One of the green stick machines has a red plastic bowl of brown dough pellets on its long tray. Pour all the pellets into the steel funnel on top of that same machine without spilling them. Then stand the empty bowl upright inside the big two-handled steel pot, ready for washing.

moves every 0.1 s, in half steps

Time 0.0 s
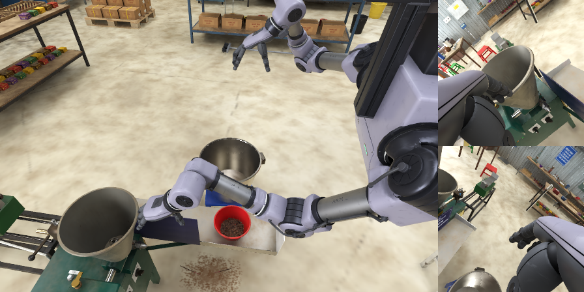C543 R526611466500600500403500523096t515488623i526605624m505606625r484606622l460602603e589620502 L453682356500600500597500477096t515512623i526395624m505394625r484394622l460398603e551662345

hold
B502498496
B507493485
B514486469
B521479454
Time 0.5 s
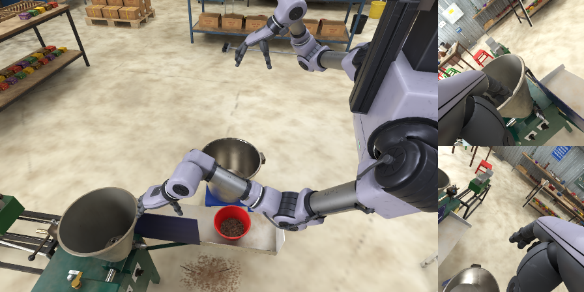C543 R529611476500600500404500529096t515488623i526605624m505606625r484606622l460602603e592620506 L450682370500600500596500471096t515512623i526395624m505394625r484394622l460398603e547662350

B526473443
B530468433
B532465429
B533465427
B532466428
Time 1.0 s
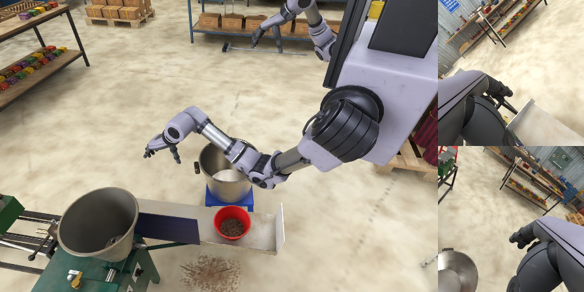C543 R546611510500600500413500550096t515488623i526605624m505606625r484606622l460602603e616620526 L444682425500600500587500450096t515512623i526395624m505394625r484394622l460398603e535662386

B530468433
B526472441
B522477451
B516484465
B509491480
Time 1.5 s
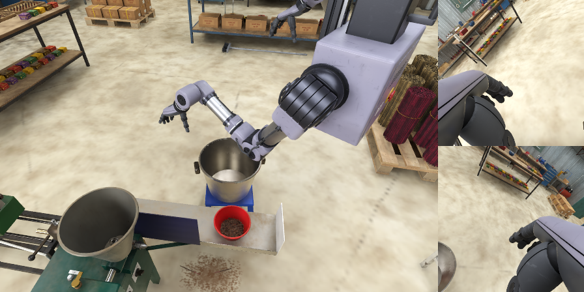C543 R568611538500600500425500567096t515488623i526605624m505606625r484606622l460602603e639620538 L451682476500600500575500433096t515512623i526395624m505394625r484394622l460398603e531662418

hold
hold
hold
hold
hold
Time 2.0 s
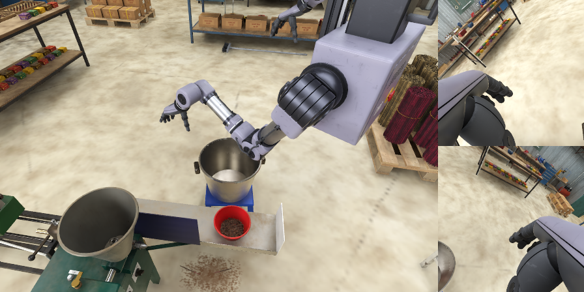C543 R568611538500600500426500567096t515488623i526605624m505606625r484606622l460602603e640620539 L451682476500600500574500433096t515512623i526395624m505394625r484394622l460398603e531662419

hold
hold
R500502500 L500502500
R500512500e500512500 L500512500e500512500
R500528500e500528500 L500528500e500528500
R500542500e502540499 L500544500e500540500
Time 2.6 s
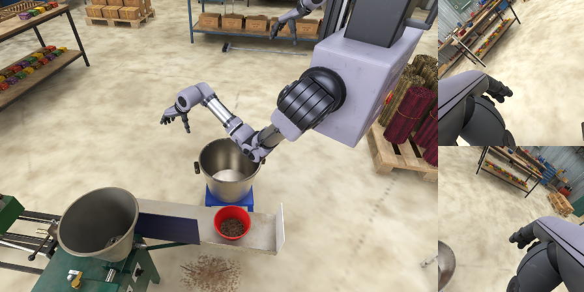C543 R568615538500600500426500567096t515488623i526605624m505606625r484606622l460602603e641623539 L451686476500600500574500433096t515512623i526395624m505394625r484394622l460398603e531665419

R500552500e512544496 L500552500e503546496
R500548500e508542498 L500548500e501542497
R500544500e502542499 L500544500e502542499
R500542500e502540499 L500540500e500542500
R500542500e500542500 L500540500e500542500
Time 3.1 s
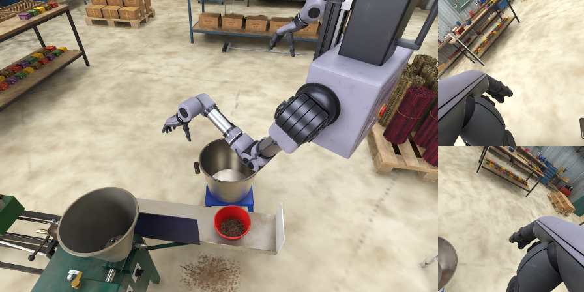C543 R568628538500600500426500567096t515488623i526605624m505606625r484606622l460602603e642634538 L451699476500600500574500433096t515512623i526395624m505394625r484394622l460398603e531676419

R502542499e500542500 L500542500e500542500
R500540500e498542501 L500540500e500542500
R500538500e498542501 L500538500e500542500
R500538500e496542502 L500540500e501542502
R500532500e488540504 L500532500e497540504
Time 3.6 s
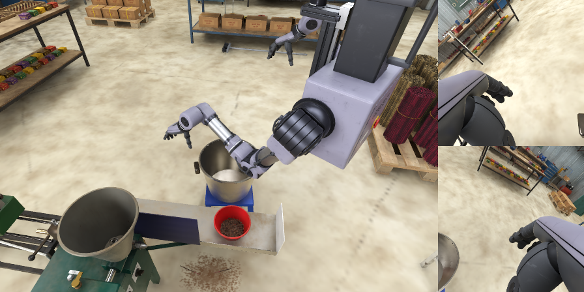C543 R568638538500600500426500567096t515488623i526605624m505606625r484606622l460602603e642645538 L451709476500600500574500433096t515512623i526395624m505394625r484394622l460398603e531688419

R500518500e488528504 L500518500e497526504
hold
hold
hold
hold
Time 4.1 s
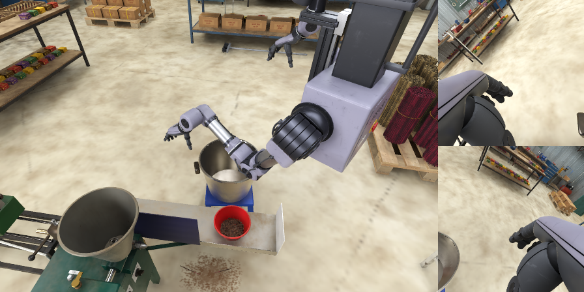C543 R568639538500600500426500567096t515488623i526605624m505606625r484606622l460602603e640648539 L451710476500600500574500433096t515512623i526395624m505394625r484394622l460398603e531691419

R500502500 L501504497
L502512483498498496500t500497501i500503501m500504500r500504500l501503501
L507524465498496492500t500493501i499507501m500507500r501507500l501505503
L513538446499494489500t500490501i499510501m500510500r501510500l501507503
L519548432497492486500t500489500i499510500m500511500r501510500l501506503
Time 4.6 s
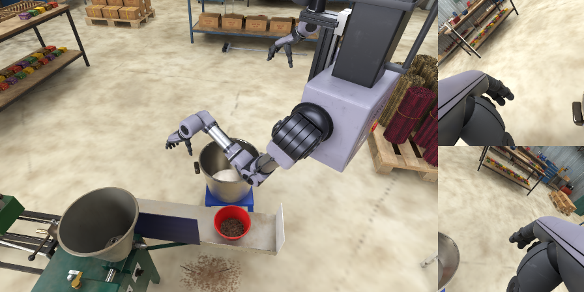C543 R568639538500600500426500567096t515488623i526605624m505606625r484606622l460602603e640648539 L453717467506600499576495436085t515503624i525404626m505403625r485403622l462404606e532694414

L527556425495490482500t500490500i499510500m500511500r501510500l501505502
L532558427495490482500t500490500i499510500m500511500r501510500l501506502
L538562431495490482500t500489500i499510500m500510500r501511500l502508502
L544564432497490481500t500489500i499510500m500511500r501511500l502509501
L547566433496488479500t500489500i499510500m500511500r501511500l502510501
